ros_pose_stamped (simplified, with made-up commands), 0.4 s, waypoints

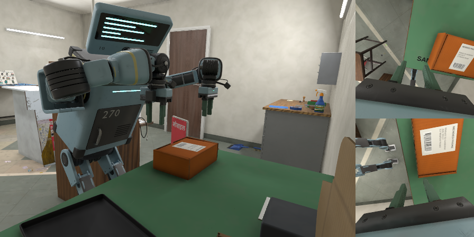R 416 -89 181, 0 0 -100, 99 14 0, 44. L 467 216 181, 0 0 -100, 5 -100 0, 44. Base. Camera 962 -710 358, -57 80 -20, 81 59 4
right_pose: {position: {x: 0.4165, y: -0.0885, z: 0.1812}, orientation: {x: -0.658, y: -0.753, z: 0.000, w: 0.002}}
right_gripper: {position: 0.0444}
left_pose: {position: {x: 0.4673, y: 0.2160, z: 0.1809}, orientation: {x: 1.000, y: 0.025, z: -0.001, w: 0.001}}
left_gripper: {position: 0.0435}
base: {forward: 0.0000, left: 0.0000, turn_left: 0.000}

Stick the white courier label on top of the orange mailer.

finished: true
